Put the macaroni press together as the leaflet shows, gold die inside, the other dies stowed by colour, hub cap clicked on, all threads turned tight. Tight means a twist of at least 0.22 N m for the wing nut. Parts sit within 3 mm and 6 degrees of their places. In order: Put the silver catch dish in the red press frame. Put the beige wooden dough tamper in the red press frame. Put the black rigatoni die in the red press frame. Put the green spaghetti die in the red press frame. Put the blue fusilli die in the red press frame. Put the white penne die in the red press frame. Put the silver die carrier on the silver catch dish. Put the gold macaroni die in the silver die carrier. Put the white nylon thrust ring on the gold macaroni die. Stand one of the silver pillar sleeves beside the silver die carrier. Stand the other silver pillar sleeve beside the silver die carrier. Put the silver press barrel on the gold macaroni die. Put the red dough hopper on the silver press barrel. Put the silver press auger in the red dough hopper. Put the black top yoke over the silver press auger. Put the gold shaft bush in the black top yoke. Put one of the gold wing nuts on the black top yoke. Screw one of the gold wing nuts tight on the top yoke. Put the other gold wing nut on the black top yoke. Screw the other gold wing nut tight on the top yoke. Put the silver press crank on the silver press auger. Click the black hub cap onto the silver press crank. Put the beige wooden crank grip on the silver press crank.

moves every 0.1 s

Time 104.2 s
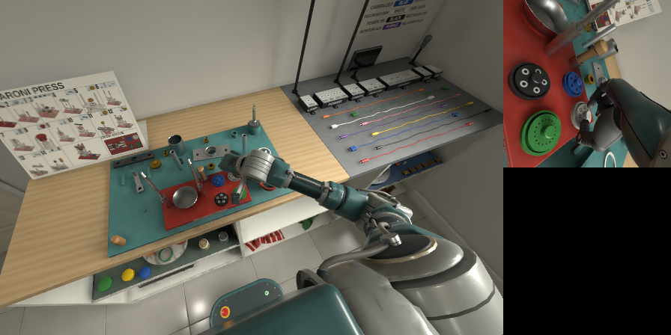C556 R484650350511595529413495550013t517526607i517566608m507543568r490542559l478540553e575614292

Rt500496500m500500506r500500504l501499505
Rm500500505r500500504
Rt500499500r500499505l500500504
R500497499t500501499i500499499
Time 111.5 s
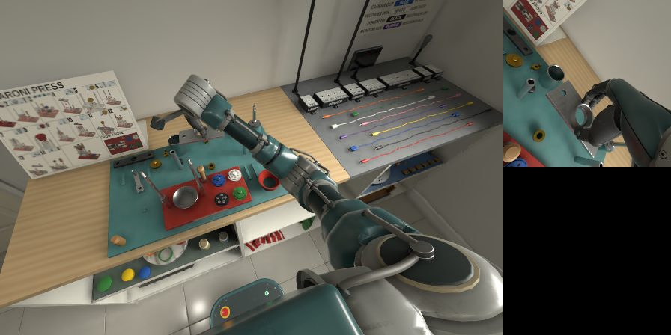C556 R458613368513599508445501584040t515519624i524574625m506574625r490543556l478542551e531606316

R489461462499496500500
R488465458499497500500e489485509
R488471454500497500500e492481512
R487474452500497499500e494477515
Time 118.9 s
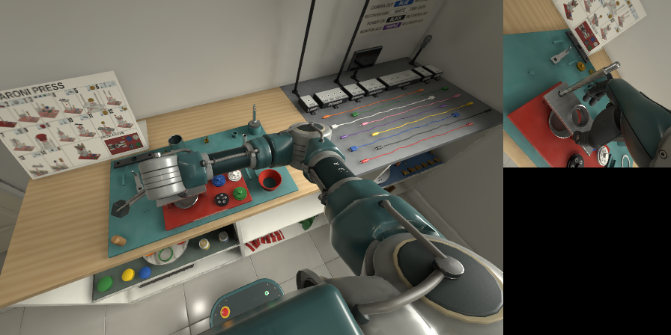C556 R444625324513599508439501579057t515511625i524583625m507582625r490540566l479540558e531587327

Rl500499501
hold
R500500499
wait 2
Rt501498500i499504501m499494498
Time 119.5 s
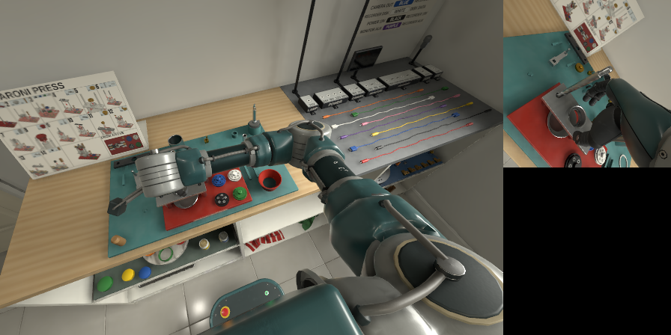C556 R444623324513599508439501579057t515511625i524582625m507582625r490540566l478539559e531587328

Rt500490500i496512501m498478488
Rt500482500i494515501m499466470
Rt500481499i494515499m501470458
Rt500487498i495511497m501484468
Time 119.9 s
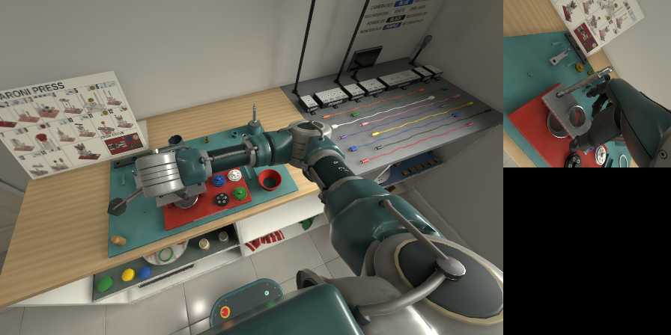C556 R444623324513599508439501579065t515493625i518599626m505547594r490540566l478539559e531587328

hold
Rm500499494
Rm500500495
R498499500t500503501i500497501m500501496
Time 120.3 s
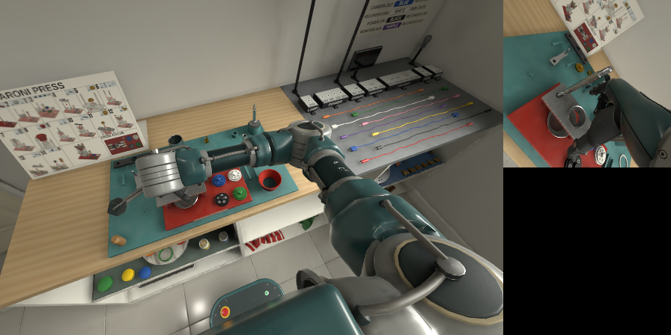C556 R444623324513599508439501579072t515488623i515606624m506543577r490540566l478539559e531587328

R494496504500497500500t500509502i499492502
R488495510501493500500t500511501i499489501
R481497518501489501500t500511500i500487498
R475500525501485501500t500509498i500489494
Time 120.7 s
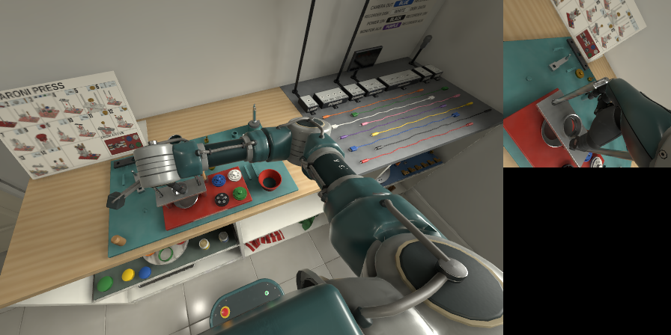C556 R440622329512599510431501573054t515499625i515593625m506544574r490540566l478539559e530585328

R471501529501483501500t500509492i500488486e495489504
R469500531501482501500t501512485i501488485e492488504
R468500531501482502500t501510485i502490489e490489503
R469502531501481502500t501510490i502490496e487493501
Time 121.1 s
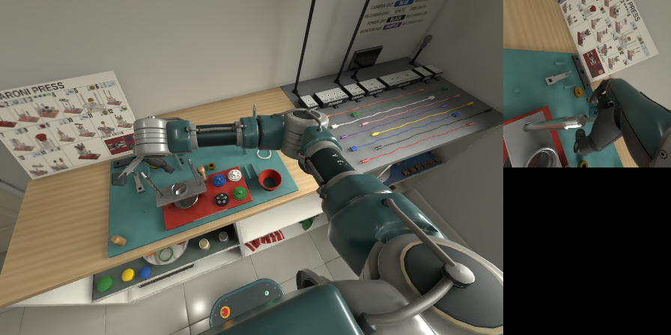C556 R427623342508599513415500553031t516514611i516576608m506544574r490540566l478539559e527580330

R469505531501481502500t501511495i501494499
R470508531501481502500t501509498i501495500
R471513529501482502500i500495500
R473520527501482502500t500500501i500499500
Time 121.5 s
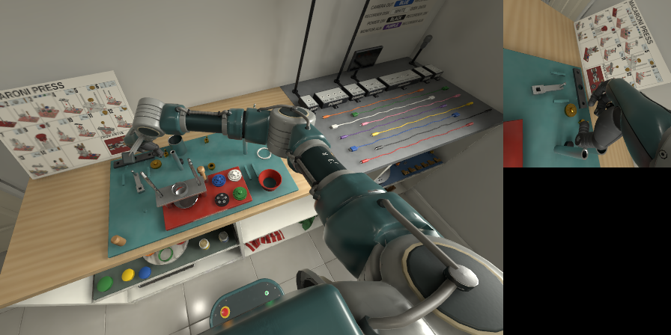C556 R415626355502599515404498528017t517525606i517568608m506544574r490540566l478539559e519578329

R477528523501481502500t499499500i500497499m500500499r500500499l500500499
R482534518501482502500t500499500i500498500m501500500r500500501l501500500
R488538511501486502500t500502499i500499500r500500501
R493536506500491502500t501505499i501496499m500500499r500500499l500501500
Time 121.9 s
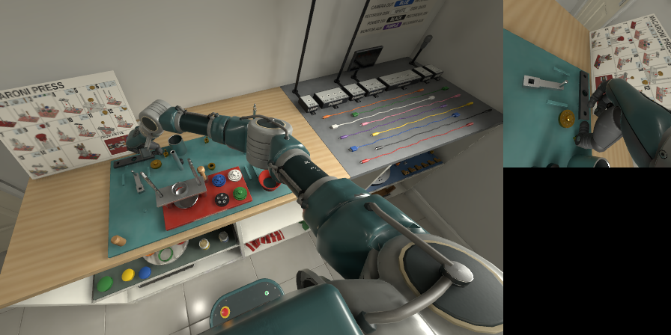C556 R407640363496599515400496503016t517524606i517566608m507544574r490540566l479539559e507583324

R497528502500496501500t500502500i500499500m499500500r499500500l500500501
R499518500t500502500i500498500r500500499l500500501
R499508499i499502501m500500501r500500501
Ri500501500
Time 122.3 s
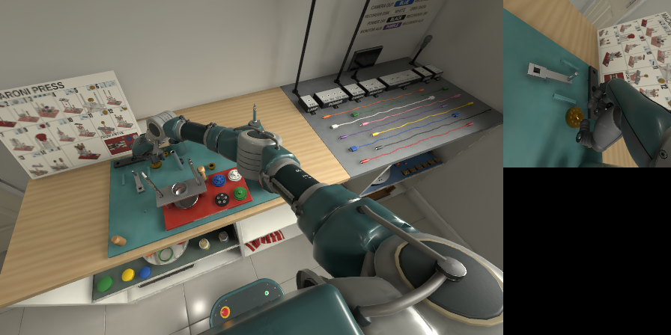C556 R406649364495599514400495499012t517528606i518565608m506543574r490540566l479539560e503587320

R500500498i500501500
hold
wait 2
R501499498
hold
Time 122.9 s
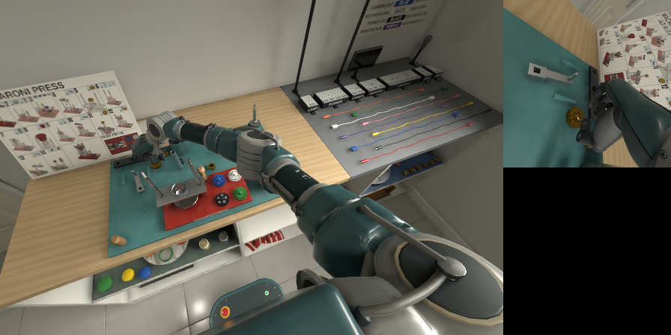C556 R406649364495599514400495500012t517528606i518566608m506543574r490540566l479539560e503587320

hold
hold
R501504498
R502509498t500503499i500497499m500500499r500500499l500500499e497499499
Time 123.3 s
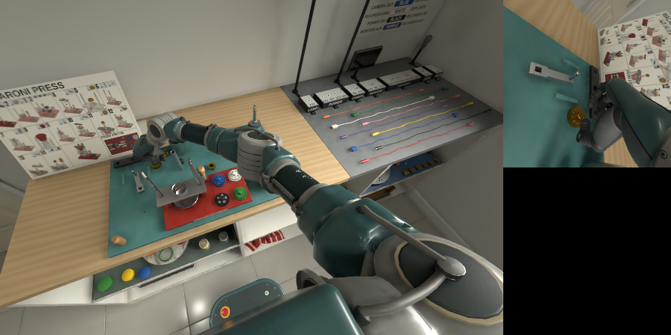C556 R406651364495599514400495500012t517528606i518566608m506543574r490540566l479539560e503587320

R501512498t501501500i500499500m500501500e494499498
R500510499t500502500i500498500m500500499e493500497
R500508498t500500501i500500501m500500501e494501496
R500504499e495499498
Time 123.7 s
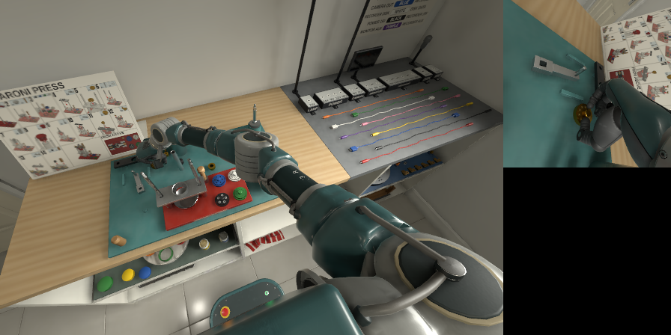C556 R407655364495599514400495500009t517530606i518564608m506543574r490540566l479539559e501587319

R500501498
hold
R501500499
Rt500502500i500497500
Rt500505500i500495500
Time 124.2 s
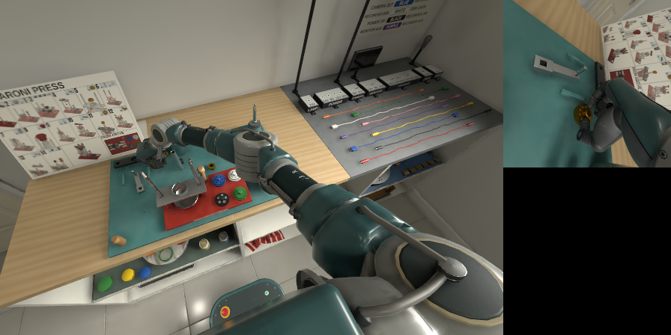C556 R407655364495599514400495500009t517530606i518564608m506543574r490540566l479539559e501587320

Ri501495500
Ri501495500
Rt501497500i501495500
Rt501499499i500498499
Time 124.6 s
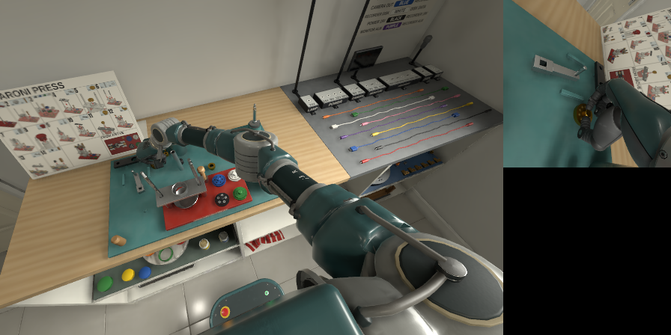C556 R406655364495599514400495500004t517532607i519559608m506543574r490540566l479539559e501587320

Rt501503498i501497498m500500497r500501498l500500498
Rt501506497i501495496r500500497l501500497
Rm500500497r500500497
Rt500506498i500493497m500500497r500500497l501501497
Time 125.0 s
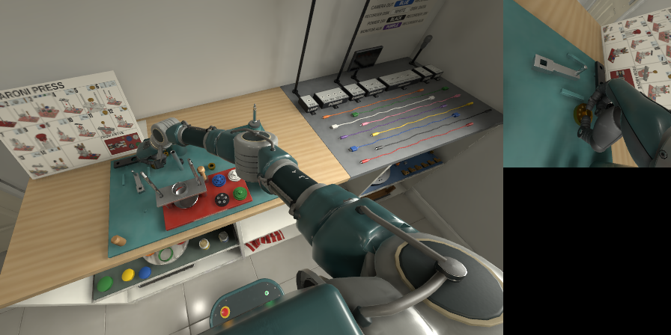C556 R407655364495599514400495500002t518534605i519558607m506544571r490540563l479539557e501587319

Ri501493497m500500497r500500497
Rm500500497r500500497l500501498
Rm500500497r500500497l500500498
R500498498
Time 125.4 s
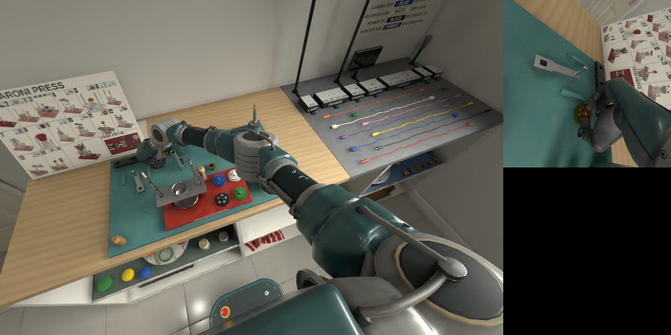C556 R407655364495599514400495500002t518534606i519558607m506544568r490540559l479540554e501587320

R500492498m500500497r500501498l500501498
R500482498
R501467497m500500497r500501498
R503455496
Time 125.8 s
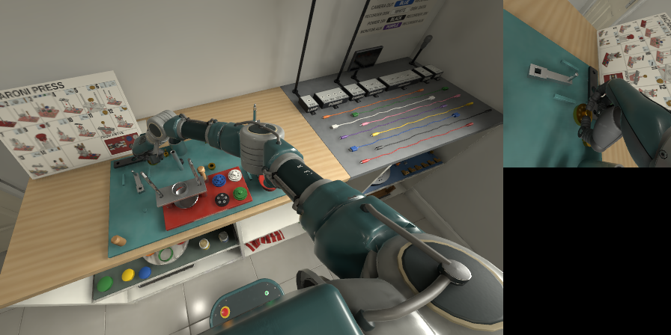C556 R407646364495599515400495500002t518534606i519558608m506544564r490541557l478541552e505584322

R505449493500505500500e520473518
R509449489500511500500m500501499r499501499l500501499
R515454482500516500500
R521460476499519500500
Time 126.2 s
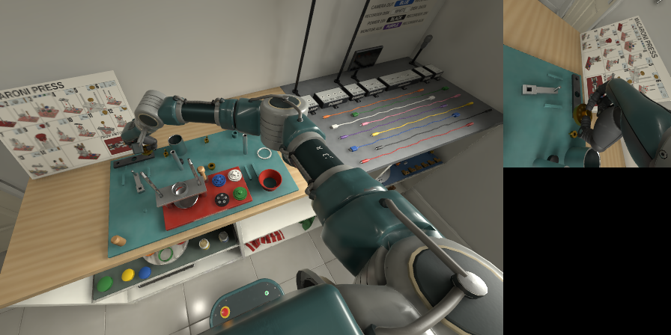C556 R412625359498599517402495517003t518534606i519558608m506545563r490542556l478542551e515572330

R527471470499520500500
R531481466499520500500
R533493464499520499500
R534500463499520499500e520504501
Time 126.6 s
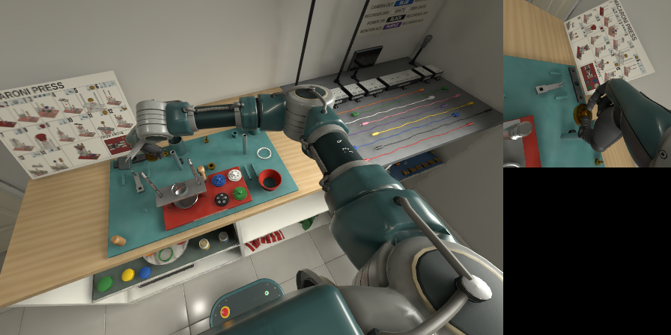C556 R425618346502599517411494545003t518534606i519558608m506545563r490542556l478542551e528568333

R534506462499519499500e517506500
R534508462500519499500
R534510463500520499500
R531511466499519499500
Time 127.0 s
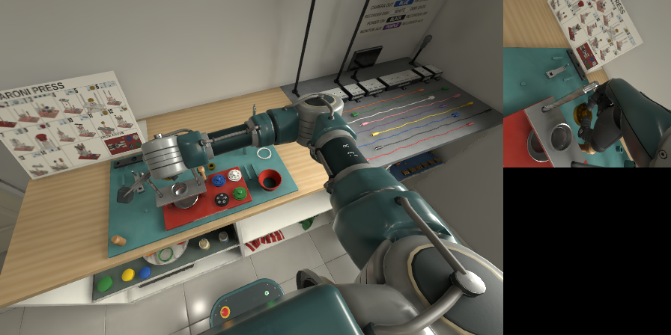C556 R440621330506599516427494568003t518534606i519558608m506545563r490542556l478542551e534573332

R523514474499514499500
R514515483500509499500
R506510492e498505498
R501504496e498499500
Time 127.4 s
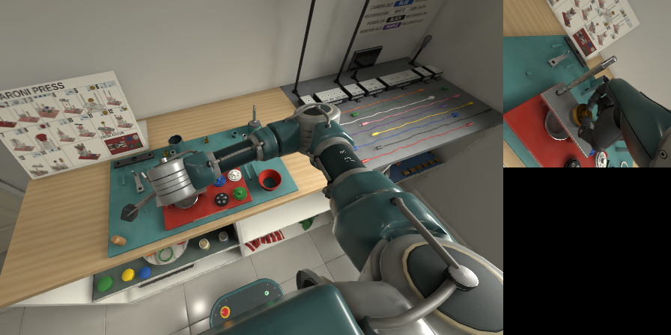C556 R445626325508599515435494576003t518534606i519558608m506545563r490542556l478542551e534578331

R499501498499500499500
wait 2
R500499499
hold
R500500499501500500500
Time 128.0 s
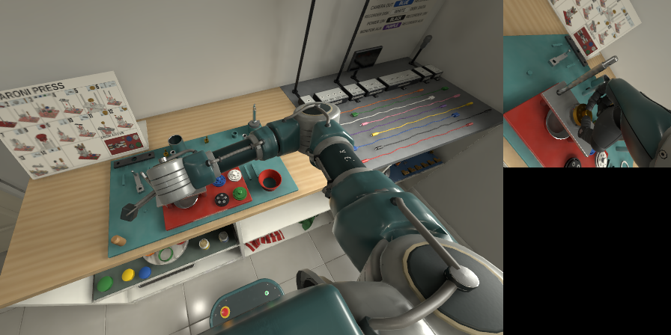C556 R445626325509599514435495576003t518534606i519558608m506545563r490542556l478542551e534577331

R499502499
R499504499501500500500
R499505499
R499505499
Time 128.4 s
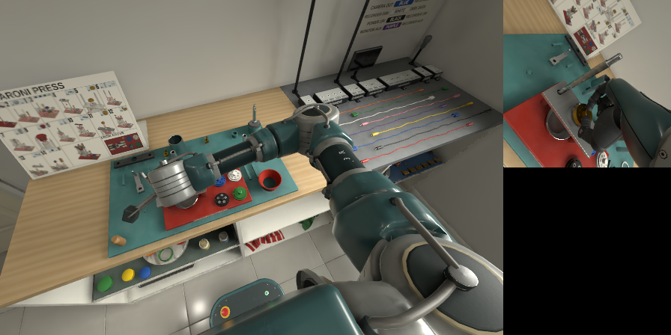C556 R445627325509598515435494576003t518534606i519558608m506545563r490542556l478542551e534578331

R500505499
R500505498
R500505498
R500505498
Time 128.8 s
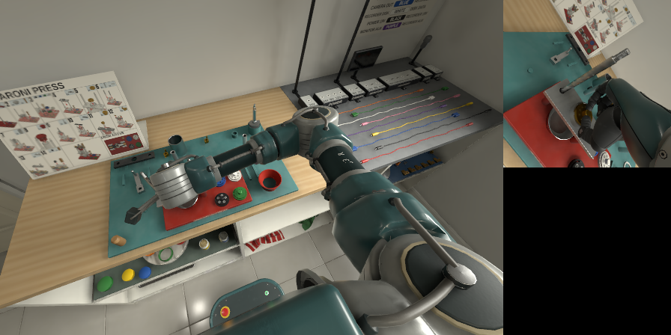C556 R445630325509598515435494576003t518534606i519558608m506545563r490542556l478542551e534580330

R500505498
R500504498
hold
R500499499
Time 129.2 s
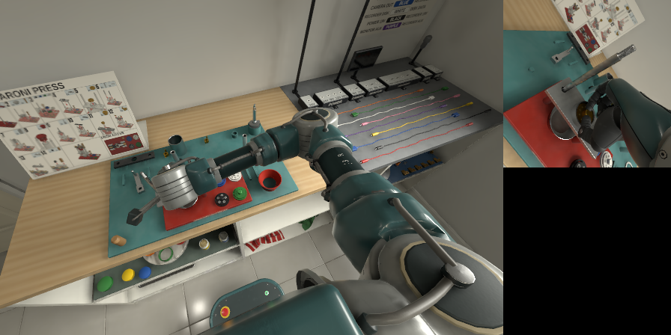C556 R445631325509598515436494576002t517534606i519558608m506545563r490542556l478542551e534581330

hold
hold
hold
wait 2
R499500498t501504498i501495498r500501500
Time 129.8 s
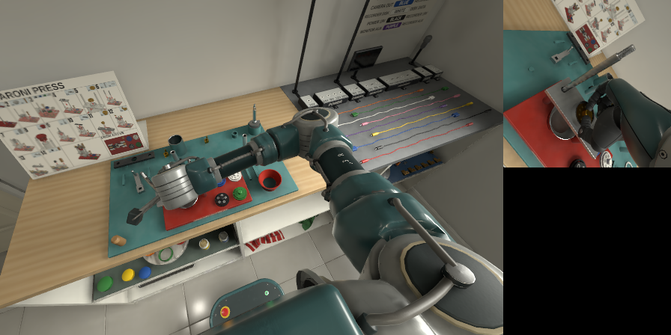C556 R445631325509598515435494576003t517534606i519558608m506545563r490542556l478542551e535580330

Rt500501499i500499499r500501500
Rt500499500i500501500r500499500
Rt500498500i500501500r500499500
Rt500497500i500501499
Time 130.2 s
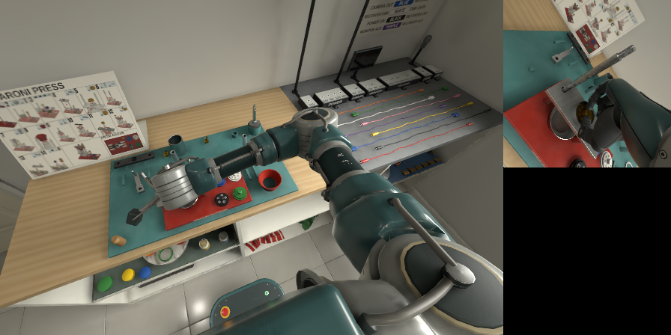C556 R445631325509598515435494576004t517533606i519560608m506545563r490542556l478542551e534580330

Rt500497500i500502499
R500500499t500496501i499503500
Rt500496501
Rt500496501i500501500
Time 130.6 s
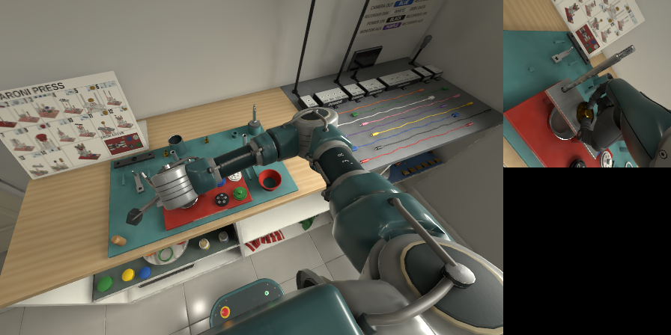C556 R445631325509598515435494576009t517530605i518563608m506545563r490542556l478542551e534580330

R500499499
R500498499t500493502i500505500m500499503r500499502l500499501
R500492499t499487502i498510500m500499506r500499504l501497503
R500483498t497481502i498515500m500500507l500499504
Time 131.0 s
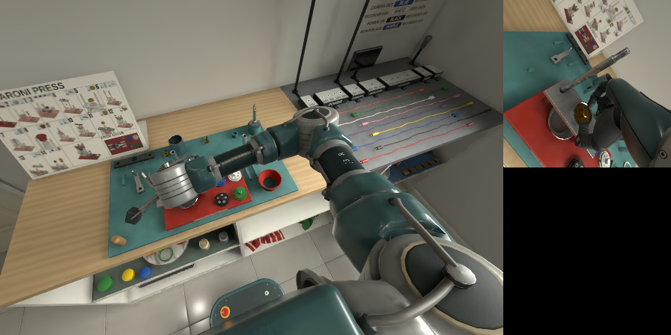C556 R445628325509598515435494576022t517520607i517570608m506544567r490541559l478540553e534580330

R500469499t497483508i498514507m500500506r500500506l500499503
R501458499t499493506m500500505l500501504
R504450500t500500504i499506506m500500504r500500504l501499504e501473507
R510449502t500502501e507470507
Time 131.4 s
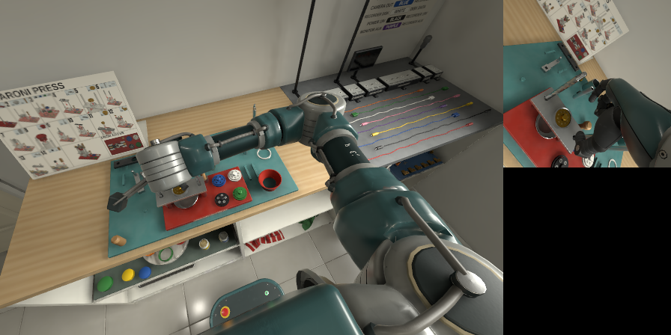C556 R447610325508598515435494576039t515510614i515583615m506544573r490540564l478540558e534572333

R519453505t500501501r500500502l501499502
R529462507499501500500
R539478510499501499500
R545495512
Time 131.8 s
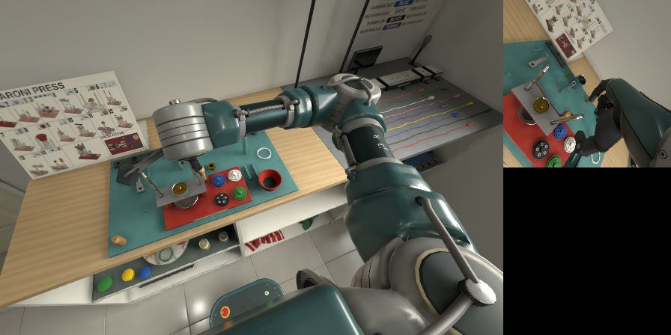C556 R461597329509599514436495576039t515510615i515584616m506544574r490540566l479539559e546563334

R547509514
R547517516499500499500e561502482
R545521519
R542521522
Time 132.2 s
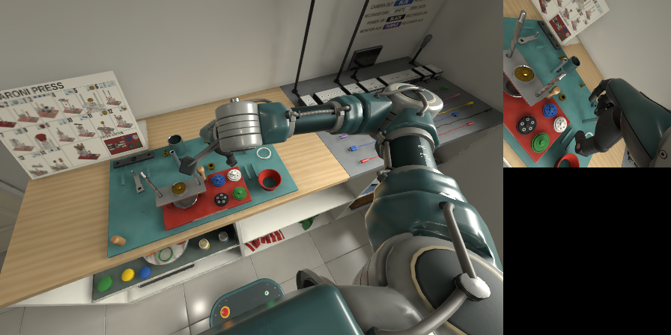C556 R480604337510599514436496576039t515510615i515584616m506544574r490540566l479539559e571564326

R539521527
R537521531499500499500
R534520535
R530520538
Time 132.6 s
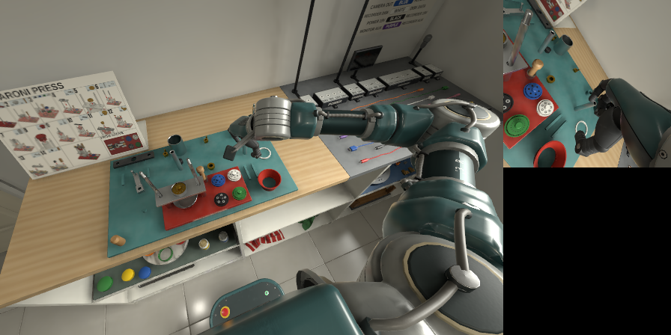C556 R496613351511599513435497576039t515510615i515584616m506544574r490540566l479539559e588565315

R527520540500501500500
R525521540e509498491
R522526539500501499500e504500496
R520532536
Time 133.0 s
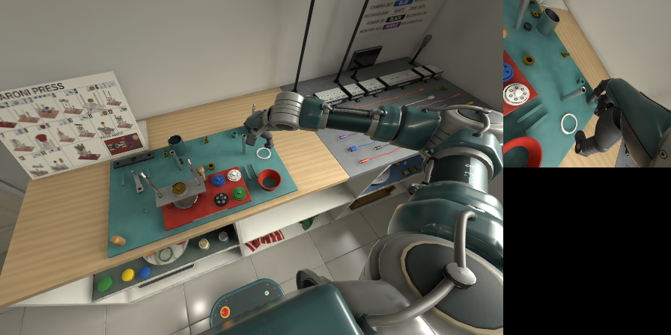C556 R507624368512599511436499577039t515510615i515584616m506544574r490540566l479539559e592565311

R516539529500500500500
R513543522500500500500
R508545514
R503543508500500500500
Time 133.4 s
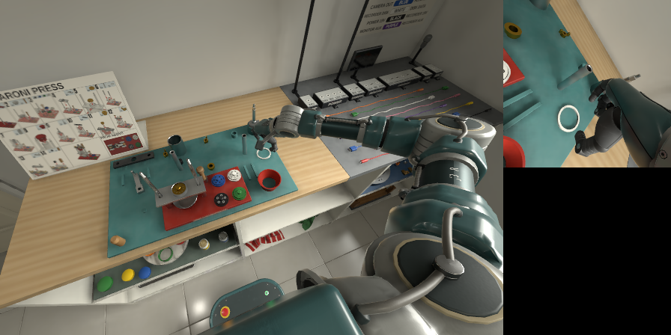C556 R512643377512599510436500577039t515510615i515584616m506544574r490540566l479539559e590570311

R501532503
R500520500
R500509498
hold
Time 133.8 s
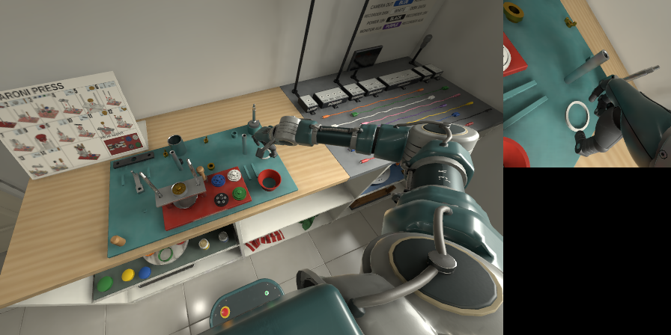C556 R513650377512599510436500577039t515510615i515584616m506544574r490540566l479539559e588575312

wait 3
R499499499
R498499499
hold
hold
R500500499
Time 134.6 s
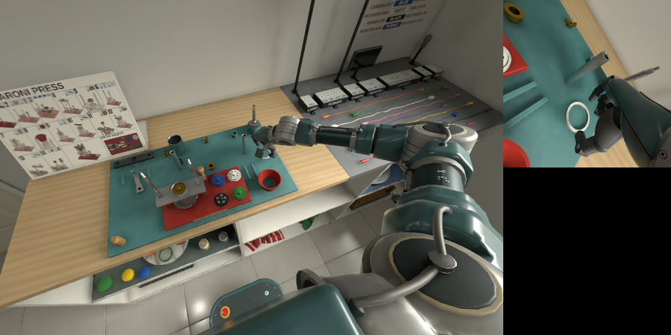C556 R512650377512599511436499577039t515510615i515584616m506544574r490540566l479539559e588575312

R499504499
R499508498
R499509498
R500508499e497500502
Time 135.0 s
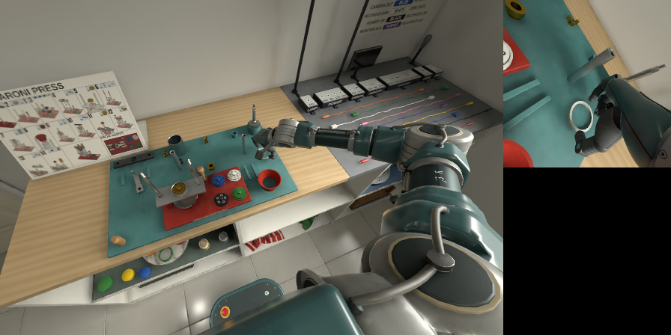C556 R512653377512599510436500577039t515510615i515584616m506544574r490540566l479539559e587576312

R499506499
R499504499t500502496i500497496
Rt501505493i501495493
R500502499i501495493
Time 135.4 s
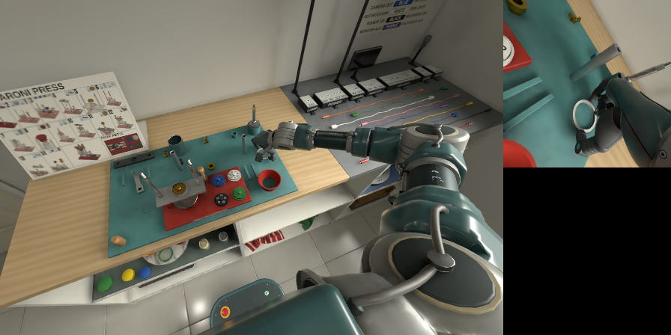C556 R512656377512599511436499577035t515512611i515580612m506544574r490540566l479539559e587576312

R499501499t501505496i501496496
R499501499i500496498
R499501498i500498500
Rt500505500i501494500m500500497r500500497l500500498
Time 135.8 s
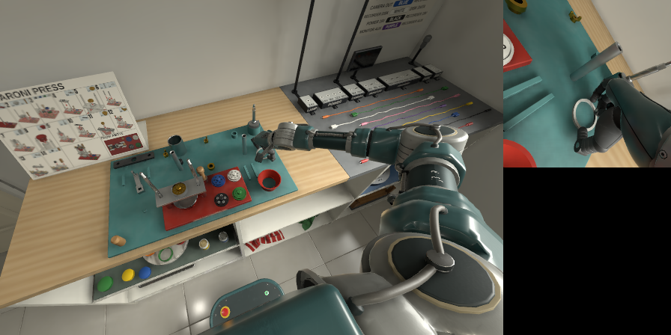C556 R512656378512599511436499577032t516515608i516580608m506544574r490540566l479539559e586577313

R499501499t500505499
Rm500500497r500500497l501500497
Rm500500497r500500497
Rm500500497l501501498
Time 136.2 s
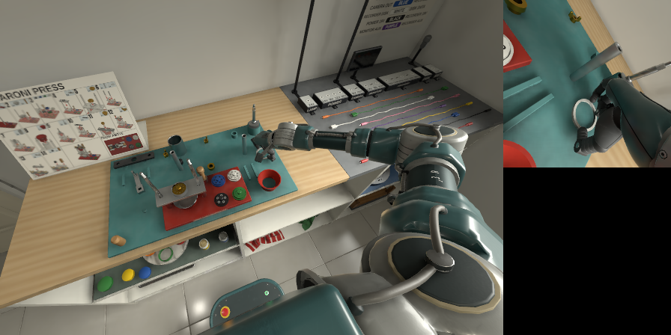C556 R512656378512599511436499577032t516515608i516579609m506544569r490540562l479539556e586577313

Rm500500497r500500497l500500498
hold
Rm500500497r500501497l500500498
R499495498
R499485498m500500497r500501498l500501498
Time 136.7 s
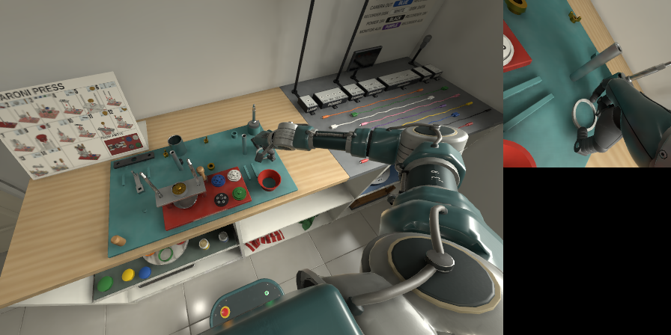C556 R512656378512599511436499577032t516515608i516579609m506544566r490541558l479540553e587576313

R499470498500500499500
R498458497t500506498i500495498m500501498r500501498l500501499
R496453495t500500499i500497499m500500510r500499509l500499507
R496469495t501502500i501495500m500499511
